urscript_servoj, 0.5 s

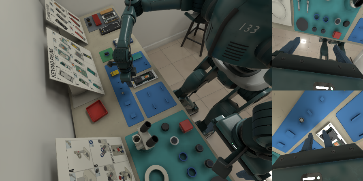R joints 85 39 -97 98 -95 82 -92, 467 -170 47, -1 -2 -100, -48 -88 2, 32. L joints -12 122 23 127 120 -78 44, 330 298 230, 0 0 -100, 0 -100 0, 110. Torso joints 337. Base. Camera 516 289 665, -8 -54 -84, -92 37 -15
servoj([1.4900, 0.6859, -1.6946, 1.7125, -1.6620, 1.4302, -1.6039]) # right
rq_move(181) # right
servoj([-0.2132, 2.1232, 0.3971, 2.2153, 2.0905, -1.3616, 0.7606]) # left
rq_move(0) # left
set_torso([0.337])
set_base([0.000, 0.000, 0.0000])

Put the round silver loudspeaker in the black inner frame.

servoj([1.4521, 0.5302, -1.6729, 1.3915, -1.6420, 1.3941, -1.2744]) # right
rq_move(191) # right
servoj([-0.2203, 2.1214, 0.3925, 2.2211, 2.0809, -1.3516, 0.7648]) # left
set_torso([0.341])
set_base([0.000, 0.000, -0.0001])
